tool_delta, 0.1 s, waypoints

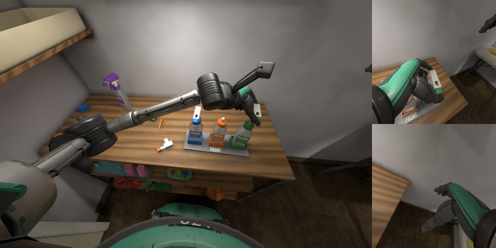R 542 193 306, 0 100 0, 28 0 96, 96, tips 15 -12 123, 21 106 124, 4 106 125, -13 107 122, -28 104 102. L 226 296 281, 69 69 -21, -28 0 -96, 49, tips 15 -4 124, 15 -92 125, 6 -45 63, -10 -43 56, -22 -41 51. Base. Camera 545, -1 78 62, 100 1 0

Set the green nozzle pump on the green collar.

R500501501500500500500t500500500 L498503506501501499485t501479499i501521500m500500500r501501500l501501501 B500500500
